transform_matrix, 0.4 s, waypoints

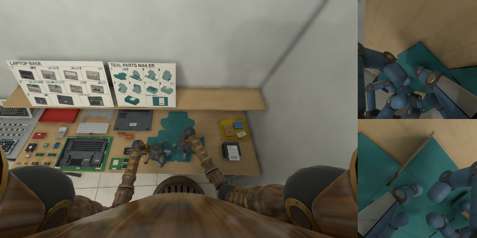R 422 -33 20, -13 12 -98, 5 99 11, 14, tips 0 0 177, 34 0 132, 0 34 132, -34 0 132. L 382 89 26, -2 -64 -76, 3 76 -64, 14, tips 0 -1 179, 34 0 132, 0 -34 132, -34 0 132. Base. Head 0 60. Camera 98 2 1108, 50 0 -87, 0 -100 0
right matrix: -0.990 0.051 -0.132 0.422 0.035 0.993 0.116 -0.033 0.137 0.111 -0.984 0.020; gripper: 0.014; thumb: 0.000 0.000 0.177; index: 0.034 0.000 0.132; middle: 0.000 0.034 0.132; ring: -0.034 0.000 0.132
left matrix: -0.999 0.029 -0.023 0.382 0.037 0.764 -0.644 0.089 -0.002 -0.645 -0.764 0.026; gripper: 0.014; thumb: 0.000 -0.001 0.179; index: 0.034 0.000 0.132; middle: 0.000 -0.034 0.132; ring: -0.034 0.000 0.132
base: 0.000 0.000 0.000
head: 0.001 1.050

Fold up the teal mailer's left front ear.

right matrix: -0.989 0.053 -0.136 0.421 0.038 0.993 0.110 -0.035 0.141 0.104 -0.985 0.012; gripper: 0.034; thumb: 0.000 -0.020 0.187; index: 0.034 0.000 0.133; ring: -0.034 0.000 0.133
left matrix: -0.999 0.029 -0.020 0.381 0.036 0.764 -0.644 0.087 -0.004 -0.644 -0.765 0.023; gripper: 0.015; thumb: 0.000 0.000 0.178; middle: 0.000 -0.035 0.132; ring: -0.035 0.000 0.133
head: -0.001 1.049
